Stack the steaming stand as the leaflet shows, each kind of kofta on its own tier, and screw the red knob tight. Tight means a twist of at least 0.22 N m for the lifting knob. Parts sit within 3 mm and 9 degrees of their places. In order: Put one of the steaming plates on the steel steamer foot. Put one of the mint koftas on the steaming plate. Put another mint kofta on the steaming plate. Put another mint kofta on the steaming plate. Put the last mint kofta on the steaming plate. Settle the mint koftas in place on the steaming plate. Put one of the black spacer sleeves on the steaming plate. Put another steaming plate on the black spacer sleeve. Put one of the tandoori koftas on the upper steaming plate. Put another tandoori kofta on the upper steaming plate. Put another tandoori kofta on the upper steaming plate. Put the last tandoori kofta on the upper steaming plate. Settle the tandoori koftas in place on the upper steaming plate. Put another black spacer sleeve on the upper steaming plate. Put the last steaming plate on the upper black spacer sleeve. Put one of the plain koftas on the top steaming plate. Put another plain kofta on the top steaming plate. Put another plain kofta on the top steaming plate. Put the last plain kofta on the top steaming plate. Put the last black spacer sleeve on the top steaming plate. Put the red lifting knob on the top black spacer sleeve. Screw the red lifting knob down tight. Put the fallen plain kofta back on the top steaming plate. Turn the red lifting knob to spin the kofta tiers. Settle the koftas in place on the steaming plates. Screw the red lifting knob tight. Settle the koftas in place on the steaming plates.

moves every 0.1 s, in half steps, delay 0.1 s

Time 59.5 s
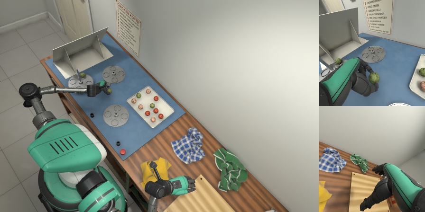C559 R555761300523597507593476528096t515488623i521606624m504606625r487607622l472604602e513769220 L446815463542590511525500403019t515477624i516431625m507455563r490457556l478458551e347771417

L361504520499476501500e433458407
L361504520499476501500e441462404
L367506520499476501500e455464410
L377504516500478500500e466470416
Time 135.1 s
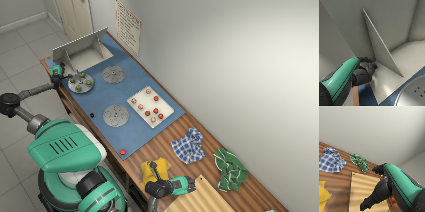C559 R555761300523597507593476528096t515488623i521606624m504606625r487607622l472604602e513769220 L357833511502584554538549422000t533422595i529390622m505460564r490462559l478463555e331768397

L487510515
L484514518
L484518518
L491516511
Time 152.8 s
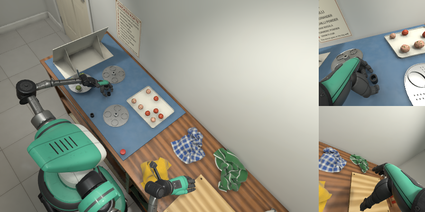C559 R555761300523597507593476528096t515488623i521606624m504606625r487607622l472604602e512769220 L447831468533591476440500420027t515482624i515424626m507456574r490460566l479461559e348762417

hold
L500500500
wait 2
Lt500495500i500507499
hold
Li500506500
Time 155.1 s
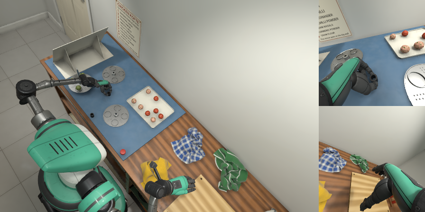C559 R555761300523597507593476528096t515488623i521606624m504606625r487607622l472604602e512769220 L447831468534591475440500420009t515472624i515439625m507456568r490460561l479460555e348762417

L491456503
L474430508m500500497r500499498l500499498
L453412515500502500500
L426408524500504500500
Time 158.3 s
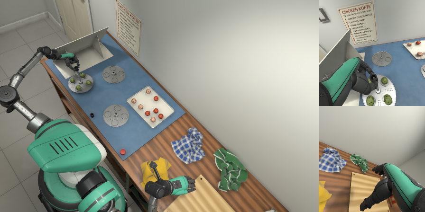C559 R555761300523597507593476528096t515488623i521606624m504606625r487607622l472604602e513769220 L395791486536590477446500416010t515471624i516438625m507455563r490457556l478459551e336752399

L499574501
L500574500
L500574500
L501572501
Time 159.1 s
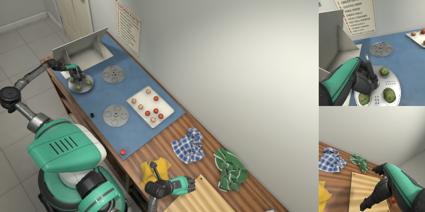C559 R555761300523597507593476528096t515488623i521606624m504606625r487607622l472604602e513769220 L395818486536590477445500416010t515472624i516439625m507455563r490457556l478459551e335758401

Lt500501500i500498500
Lt500501500i500498500
Lt500502500i500498500
L500500500t500505500i500493500m500501502r500501501l500501501
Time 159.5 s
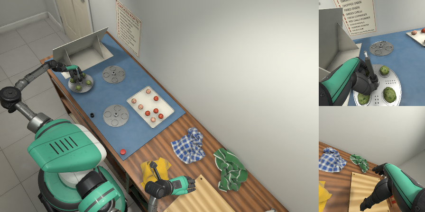C559 R555761300523597507593476528096t515488623i521606624m504606625r487607622l472604602e513769220 L395819486536590477446500416013t515474624i516436626m507455563r490457556l478459551e335758401

Lt500506500i500492500m500501505r500500503l500501504
Lt500504500i499493500m499502507r500501504l500501503
Lt500501500i499497500m499501507r500503505l501501506
L499488501m499500506r500502506
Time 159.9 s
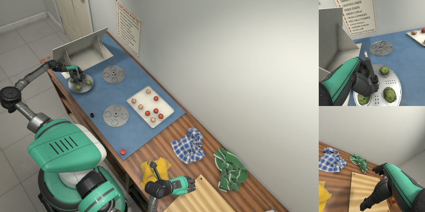C559 R555761300523597507593476528096t515488623i521606624m504606625r487607622l472604602e513769220 L395819486536591477446500416022t515479624i516429626m507456568r490457559l478460554e335758401

L496470501500502500500r500500504
L493440504500508500500r500500503l500500502
L488412511500516500500m500500501r500500502
L486390514500524500500e516500523
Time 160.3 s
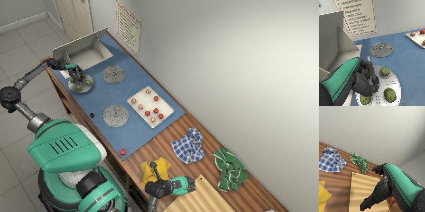C559 R555761300523597507593476528096t515488623i521606624m504606625r487607622l472604602e513769220 L394813487535590476444500417022t515479624i515428626m506457573r490459564l479460559e335757401

L486378517500530500500
L496386507500530500500t500505500i500495500m500500501
L509410492500524500500
L532440470500516500500
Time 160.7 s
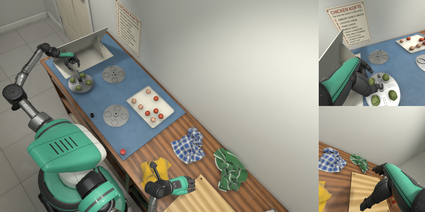C559 R555761300523597507593476528096t515488623i521606624m504606625r487607622l472604602e513769220 L392791489530590470430500429023t515479624i515427626m506457574r490459566l478460559e340759407

L561470448500506500500
L583496434500498500500
L599518427500490500500
L608534430500488500500
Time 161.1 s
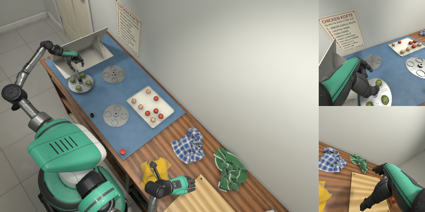C559 R555761300523597507593476528096t515488623i521606624m504606625r487607622l472604602e513769220 L402783481528591469426500433029t515483624i515423626m506457574r490459566l478460559e338757405

L612544434499488499500
L614548440499488499500e506480497
L616548444499490499500
L616550444500492500500
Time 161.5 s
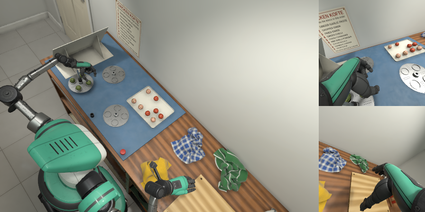C559 R555761300523597507593476528096t515488623i521606624m504606625r487607622l472604602e513769220 L424791468530591471431499427029t515483624i515423626m506457574r490459566l478460559e337753401

L614552443500492500500
L607556439
L600562431501494499500
L588564418
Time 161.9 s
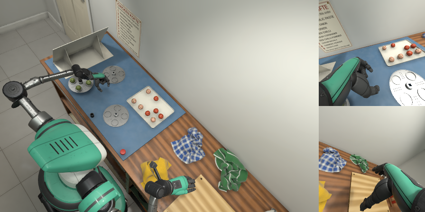C559 R555761300523597507593476528096t515488623i521606624m504606625r487607622l472604602e513769220 L447801456531591472435499424029t515483624i515423626m506457574r490459566l478460559e343752408

L573566405500496497500
L552564401500496497500
L530558402
L514546417
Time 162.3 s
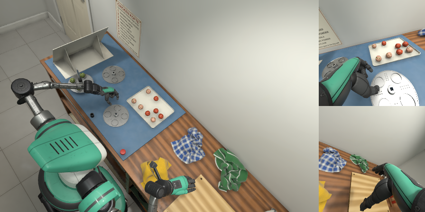C559 R556761300523597507593476528096t515488623i521606624m504606625r487607622l472604602e513769220 L461814439532591473437499423029t515483624i515423626m506457574r490459566l478460559e348756415

L504534438500498500500
L501520463
hold
hold
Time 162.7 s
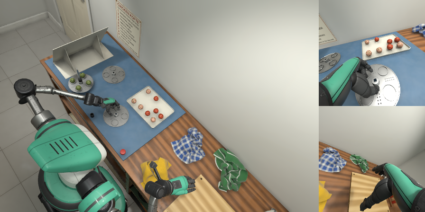C559 R555761300523597507593476528096t515488623i521606624m504606625r487607622l472604602e513769220 L463821425533591474438500422029t515483624i515423626m506457574r490459566l478460559e349758416

hold
hold
hold
L503504506
L507512510
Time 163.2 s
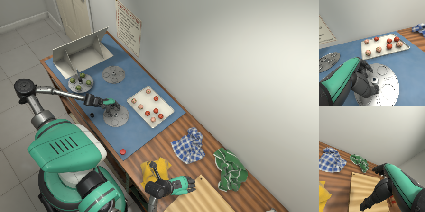C559 R555761300523597507593476528096t515488623i521606624m504606625r487607622l472604602e513769220 L463822425533591474438500422029t515483624i515423626m506457574r490459566l478460559e349759416

L507526510499500499500
L503536506t500496500i500503500
L500536500t500493500i500505500
L500528500i500505500
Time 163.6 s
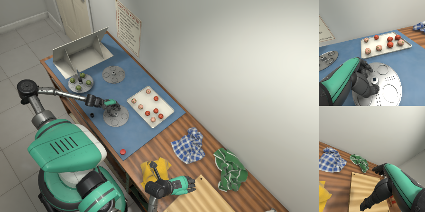C559 R555761301523597507593476528096t515488623i521606624m504606625r487607622l472604602e513769220 L464827426533591473438500422027t515482624i515424626m506457574r490459566l478460559e350763418

L500516500t500495500i500505500
L500506500t500496500i499505500
Lt500496500i499506500
Lt500496500i500506500
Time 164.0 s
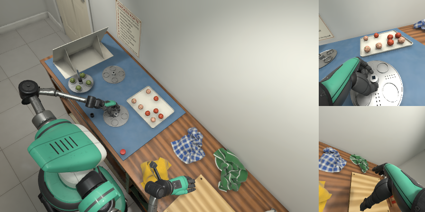C559 R555761300523597507593476528096t515488623i521606624m504606625r487607622l472604602e513769220 L464830426533591473438500422017t515475625i515430626m506457574r490459566l478460559e350765419

L500500500t500501500i500507500
Lt500501500i501507500
Lt500495499i500505499
Lt501486497i501510497m500500497r500500498l500500498
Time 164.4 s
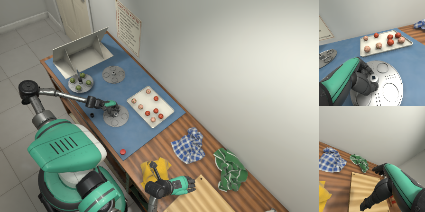C559 R555761300523597507593476528096t515488623i521606624m504606625r487607622l472604602e513769220 L464830426533591473438500422015t515476625i515436626m506457574r490459566l478460559e350765419

Lt502479494i503515494r500500497
Lt502479494i503517494m500500497l501500497
Lt502479494i503518494m500500497r500500497
L499488501m500500497r500500497l501499498
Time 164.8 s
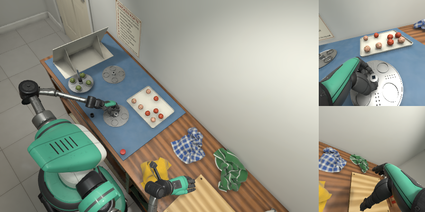C559 R555761300523597507593476528096t515488623i521606624m504606625r487607622l472604602e513769220 L464831426533591473438500422012t515473624i516436626m506457571r490459563l479460557e350765419

L496468507500498500500m500500497l501499498
L487446524501496499500m500500497r500500497l500500498
L472426546500492500500i502519493m500500497l500500498
L457420571500488500500
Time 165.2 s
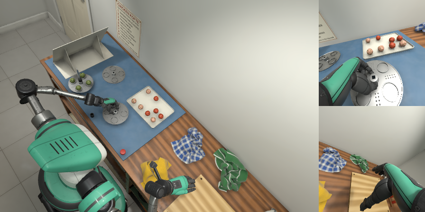C559 R555761301523597507593476528096t515488623i521606624m504606625r487607622l472604602e513769220 L463823430534591474439500421011t515472624i516435626m506456567r490459560l479460554e349760417

L447420589500486500500m500500497r500499498l500499498
L440428599500484500500
L436432603500484500500
L430436600500484500500i503519494m500499498r499499498l500499499
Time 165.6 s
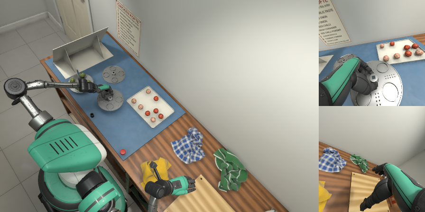C559 R555761300523597507593476528096t515488623i521606624m504606625r487607622l472604602e513769220 L452808448536591478448500415012t515472624i515436625m506456564r490459557l478459552e345744407

L424436597500486500500
L419432578
L415426551500500500500
L413420536500508500500
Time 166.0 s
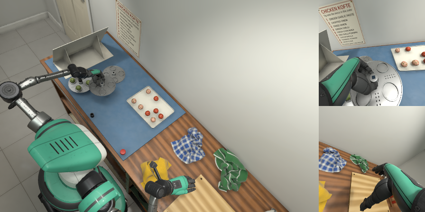C559 R555761301523597507593476528096t515488623i521606624m504606625r487607622l472604602e513769220 L437795466538591481454500411012t515472624i515435626m506455563r490458556l478458551e340745401

L413418539500514500500
L407432550500518500500
L395456561500520503500
L390482564500518503500
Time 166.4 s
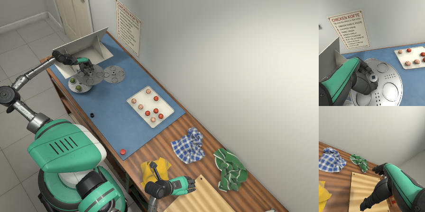C559 R555761300523597507593476528096t515488623i521606624m504606625r487607622l472604602e513769220 L418780474536590478446501416012t515472624i515435626m506455563r490458556l478458551e336750398

L393500559500514500500
L410510545500510500500
L434512530500508503500
L463510516
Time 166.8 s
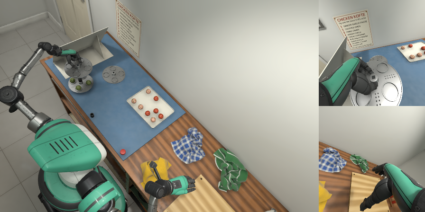C559 R555761301523597507593476528096t515488623i521606624m504606625r487607622l472604602e513769220 L398780485534590474439501421012t515472624i515435626m506455563r490458556l478458551e337756402

hold
L497500500500500500500
hold
hold
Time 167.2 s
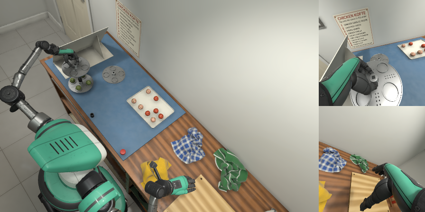C559 R555761301523597507593476528096t515488623i521606624m504606625r487607622l472604602e513769220 L395781486533591474438500422012t515472624i515435626m506455563r490458556l478458551e337757403

hold
L500500500
L500504500500502500500
L501506499
L501506499500502500500
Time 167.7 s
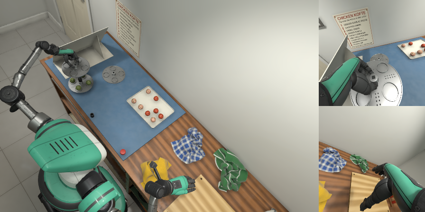C559 R555761300523597507593476528096t515488623i521606624m504606625r487607622l472604602e513769220 L395782486533591473437500422012t515472624i515435626m506455563r490458556l478458551e337757403

L499504499
L499506499
L500508500
L500510500
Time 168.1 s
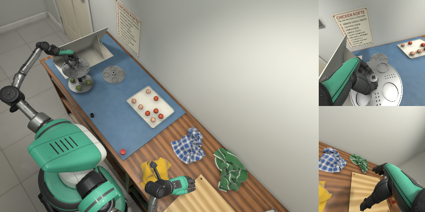C559 R555761300523597507593476528096t515488623i521606624m504606625r487607622l472604602e513769220 L395784486533591473437500422012t515472624i515435626m506455563r490458556l478458551e337757403

L500510500
L500510500
L500510500
L499508499
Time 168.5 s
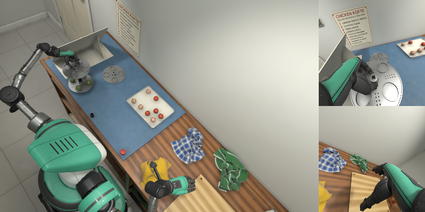C559 R555761301523597507593476528096t515488623i521606624m504606625r487607622l472604602e513769220 L395786486533591473437500423012t515472624i515435626m506455563r490458556l478458551e337757403

L499508499
L500508500
L500510500
L500510500
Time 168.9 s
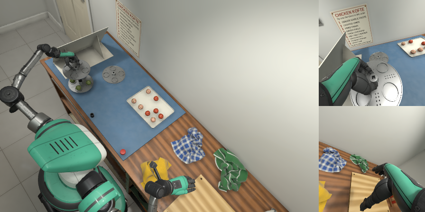C559 R555761300523597507593476528096t515488623i521606624m504606625r487607622l472604602e513769220 L395788486533591473437500422012t515472624i515435626m506455563r490458556l478458551e336757403

L500510500
L500508500
L500506497
hold
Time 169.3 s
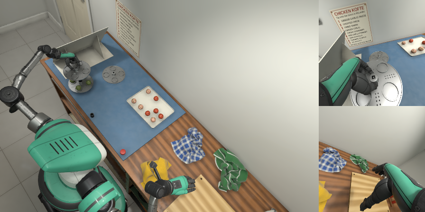C559 R555761300523597507593476528096t515488623i521606624m504606625r487607622l472604602e513769220 L395790486533591473437500422012t515472624i515435626m506455563r490458556l478458551e336758402

hold
L500498500
hold
L500502500
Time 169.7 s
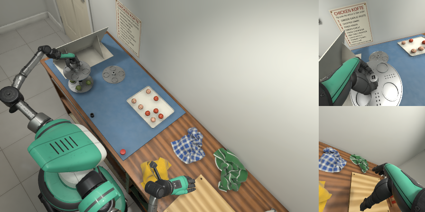C559 R555761301523597507593476528096t515488623i521606624m504606625r487607622l472604602e513769220 L395791486533591473437500422012t515472624i515435626m506455563r490458556l478458551e336758402

L500516500
L500534500
L500552500
L501562501
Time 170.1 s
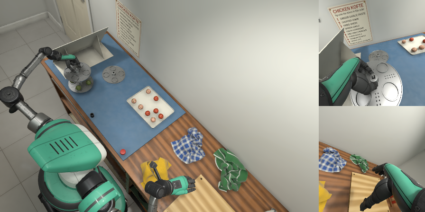C559 R555761300523597507593476528096t515488623i521606624m504606625r487607622l472604602e513769220 L395795486533591473437500422012t515472624i515435626m506455563r490458556l478458551e336758402

L501566501
L500564500
L500554500
L500540500t501485496i502515495r500499500
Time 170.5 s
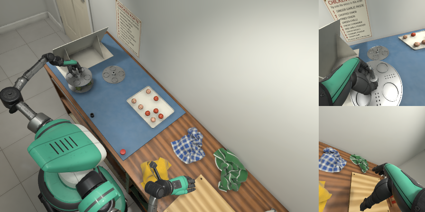C559 R555761300523597507593476528096t515488623i521606624m504606625r487607622l472604602e513769220 L395809486533591473437500423012t515472624i515435626m506455563r490458556l478458551e336760402

L500522500t501495499i501505499
Lt500501500i500499500r500501500
L500502500t500501500i500499500r500501500
Lt500501500i500498500
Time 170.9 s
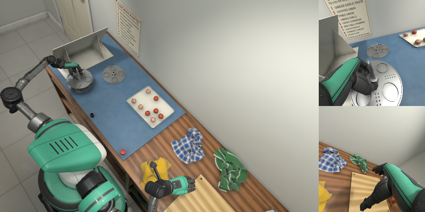C559 R555761300523597507593476528096t515488623i521606624m504606625r487607622l472604602e513769220 L395813486533591473437500423014t515474625i515434626m506455563r490458556l478458551e336761403

Lt500502500i500498500
Lt500505500i500494500m500500502r500500501l500501501
Lt500506500m500501506r500501502
Lt500503500r500501505l500501503
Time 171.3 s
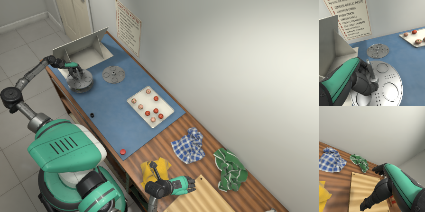C559 R555761300523597507593476528096t515488623i521606624m504606625r487607622l472604602e513769220 L395813486533591473437500423020t515477625i515430626m506456564r490459557l478459552e336761403

Lm500500506l501502506
L500496500m500500506
L499476499500502500500m500500505r500500502l500500503
L497452500500504500500r500500502l500500502
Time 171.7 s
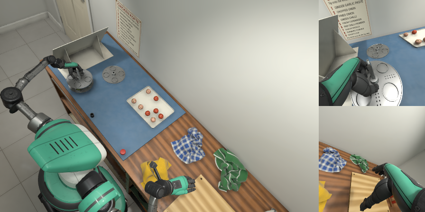C559 R555761300523597507593476528096t515488623i521606624m504606625r487607622l472604602e513769220 L395812486533591473437500423023t515479625i515427626m506457572r490460561l478461557e336761403

L494416500500510500500r500500502
L496390498500514500500m500500501r500500502
L510380493500516500500r500500502l501500501
L533390491500516500500t500502500i500499500r500500502
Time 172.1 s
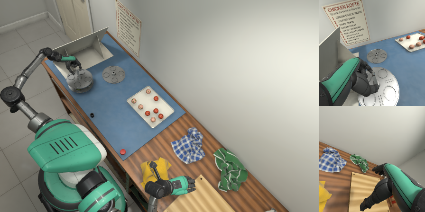C559 R555761300523597507593476528096t515488623i521606624m504606625r487607622l472604602e513769220 L394795486531591471431500427023t515479625i515427626m506457574r490460564l478461559e337760404

L565420487500508500500t500507500i500493500r500500502
L595454486500498500500
L621488481499490499500
L633510480499484499500
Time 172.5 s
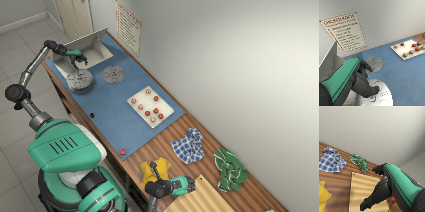C559 R555761300523597507593476528096t515488623i521606624m504606625r487607622l472604602e513769220 L409781484530591470429500429031t515485625i515421626m506457574r490460566l479461560e341761409

L639528480500478500500
L639536480500476500500
L638540479501474499500
L635544479500474497500
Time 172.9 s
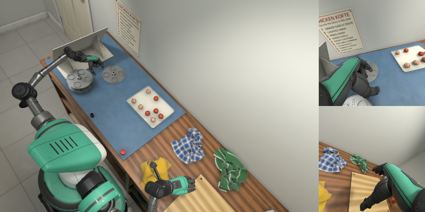C559 R555761300523597507593476528096t515488623i521606624m504606625r487607622l472604602e513769220 L436786480533591474440499420033t515486625i515420626m506457574r490460566l479461560e346765415

L635546479500472497500
L635546479500470500500
L635546479500468500500
L636548477501468499500
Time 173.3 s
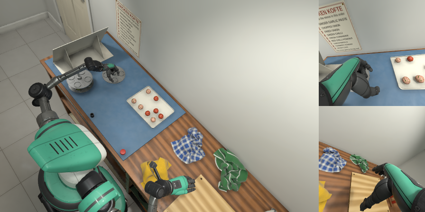C559 R555761300523597507593476528096t515488623i521606624m504606625r487607622l472604602e513769220 L463795476538591481457499410033t515486625i515420626m506457574r490460566l479461560e359778425

L636548475501466499500
L636546472501464501500
L635546470501464501500
L636546469501462501500e643526496
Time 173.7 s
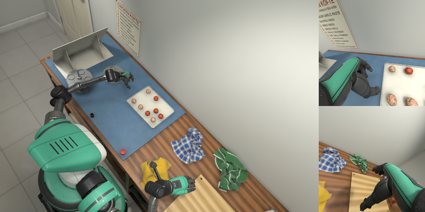C559 R555761300523597507593476528096t515488623i521606624m504606625r487607622l472604602e513769220 L490805471541591490479499402033t515486625i515420626m506457574r490460566l479461560e384791432

L635546467500460500500e646516485
L637544466500460500500e649506471
L627546467501464501500
L617540471503468500500
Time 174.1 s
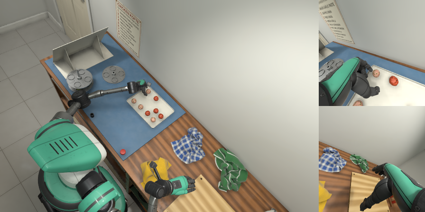C559 R555762300523597507593476528096t515488623i521606624m504606625r487607622l472604602e513769220 L517814465543590501505499400033t515486625i515420626m506457574r490460566l479461560e413795429

L585532479503476500500
L557524484501484501500
L526512495
hold
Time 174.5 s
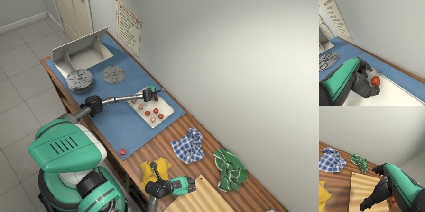C559 R556762300523597507593476528096t515488623i521606624m504606625r487607622l472604602e513769220 L533820462541591508520500402033t515486625i515420626m506457574r490460566l479461560e434793420

L500498503501500499500
L500498500
hold
hold
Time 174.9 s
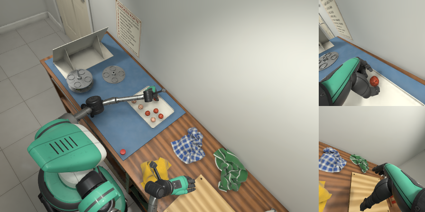C559 R555761300523597507593476528096t515488623i521606624m504606625r487607622l472604602e513769220 L534820462542591509520500402033t515486625i515420626m506457574r490460566l479461560e436793419

hold
hold
L497506508
L495516513
L495532513
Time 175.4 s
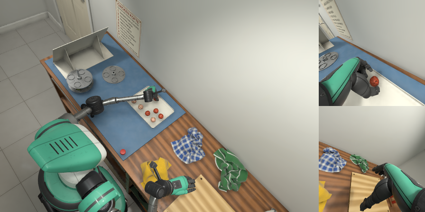C559 R555761300523597507593476528096t515488623i521606624m504606625r487607622l472604602e513769220 L533821463542591509520500402033t515486625i515420626m506457574r490460566l479461560e435793419

L498542504t500495500i500503500
L500542500t500493500i500505500
L501530499i500505500
L500518500t500495500i500506500
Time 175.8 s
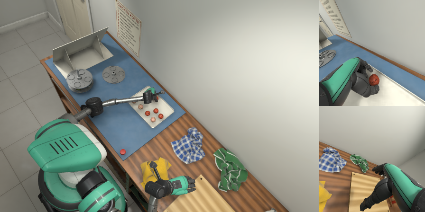C559 R555762300523597507593476528096t515488623i521606624m504606625r487607622l472604602e513769220 L533828464542591509520500402026t515481625i515423626m506457574r490460566l479461560e435796419

Lt500496500i500507500
Lt500496500i500507500
Lt500495500i500507500
Lt500496499i500505499
